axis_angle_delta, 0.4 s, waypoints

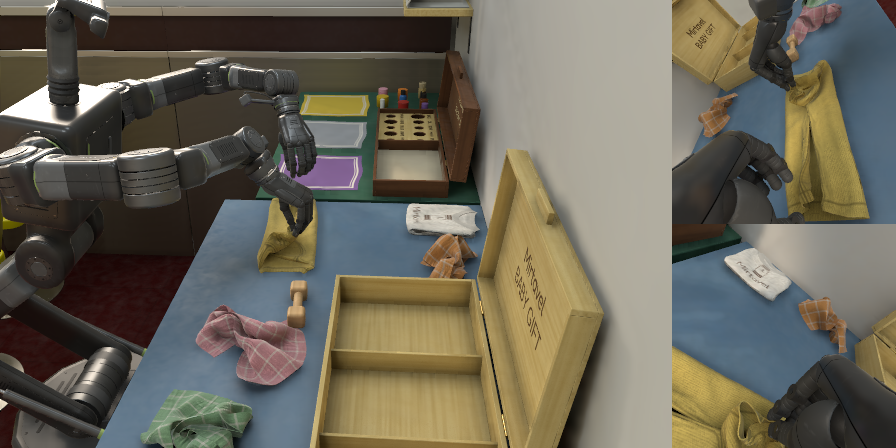R 564 -49 863, 1 0 -100, 100 -1 1, 0, tips 15 39 125, 23 50 126, 3 45 124, -12 47 122, -28 49 109. L 521 188 902, 0 0 -100, -45 89 0, 31, tips 15 -24 124, 21 -70 125, 4 -70 125, -13 -70 122, -28 -72 109. Base. Camera 767 -1340 1561, -8 88 -47, 100 8 -1

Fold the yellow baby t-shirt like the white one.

right position: -3.3 -0.1 3.4; rotation: 0.02 0.49 0.87 1.1; thumb: 0.4 3.3 -1.8; index: -0.4 -1.9 -0.9; middle: 0.2 -0.7 -0.4; ring: 0.0 0.0 0.0; little: 0.0 0.0 0.0
left position: 0.0 0.0 0.0; gripper: 3.0; thumb: 0.0 0.0 0.0; index: 0.0 0.0 0.0; middle: 0.0 0.0 0.0; ring: 0.0 0.0 0.0; little: 0.0 0.0 0.0
base: 0.0 0.0 0.0
